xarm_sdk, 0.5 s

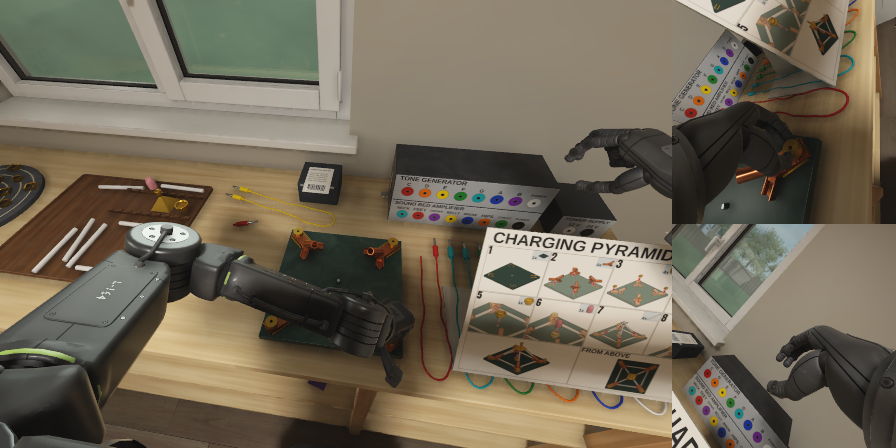R 509 -289 372, 58 27 -76, 69 32 65, 28, tips 13 19 105, 20 59 105, 5 60 105, -8 34 55, -18 33 50. L 363 -70 51, 0 1 -100, -72 70 1, 16, tips 8 -29 101, 20 -57 105, 5 -57 105, -8 -34 55, -18 -32 50. Base. Head 8 48. Camera 128 11 630, 66 9 -74, 14 -99 0
right.set_servo_cartesian([509.2, -288.6, 372.5, 139.8, -0.1, 114.8])
right.set_gripper_position(297)
right.move_thumb(12.9, 18.9, 104.8)
right.move_index(19.8, 59.4, 105.3)
right.move_middle(5.1, 60.0, 105.3)
right.move_ring(-8.2, 34.0, 55.5)
right.move_little(-18.1, 32.8, 49.7)
left.set_servo_cartesian([363.4, -69.7, 50.6, 179.6, 0.5, -134.3])
left.set_gripper_position(167)
left.move_thumb(7.6, -28.7, 101.3)
left.move_index(20.0, -56.9, 105.3)
left.move_middle(5.1, -57.3, 105.1)
left.move_ring(-7.9, -33.6, 54.9)
left.move_little(-18.1, -32.4, 50.4)
base.move(0.0, 0.0, 0.0)
head.move(8.0, 48.0)

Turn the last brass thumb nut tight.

right.set_servo_cartesian([511.1, -289.7, 371.1, 139.9, -0.1, 114.8])
right.move_thumb(13.0, 19.0, 104.9)
right.move_index(19.7, 58.9, 105.2)
right.move_ring(-8.3, 34.0, 54.9)
right.move_little(-18.0, 32.9, 49.7)
left.set_servo_cartesian([363.9, -70.0, 41.7, 180.4, 0.1, -125.3])
left.set_gripper_position(182)
left.move_thumb(12.8, -25.8, 104.7)
left.move_index(19.7, -55.6, 105.6)
left.move_middle(5.1, -54.9, 105.3)
left.move_ring(-7.9, -34.1, 54.4)
left.move_little(-18.0, -32.4, 50.5)
base.move(-0.2, -0.1, 0.0)
head.move(8.1, 48.0)
